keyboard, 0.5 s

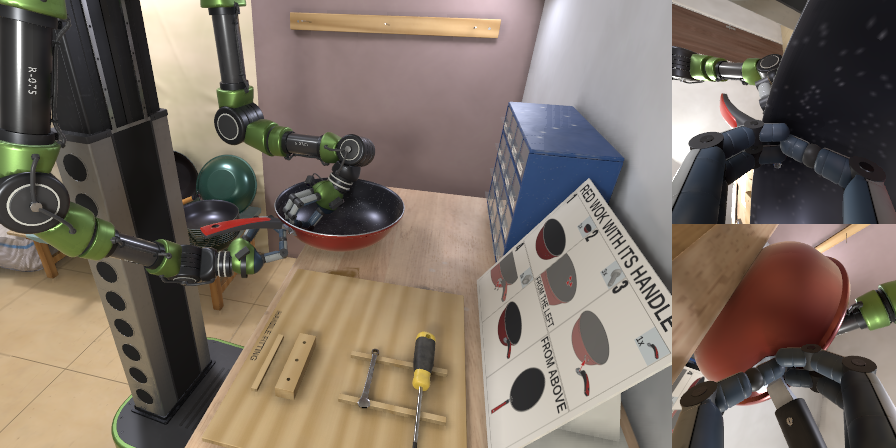R -116 498 870, 73 -40 56, -68 -54 50, 0, tips 0 -8 130, 12 2 129, -12 8 130. L -104 489 869, -78 40 -48, 25 91 34, 0, tips 0 5 129, 12 -4 130, -12 -4 130. Base. Camera 1439, 1 49 87, 100 -2 0

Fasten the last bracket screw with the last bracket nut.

R> d1 w1 L> d1 q1 z7 thumb 0 7 2 index 0 -9 2 middle 0 -8 1
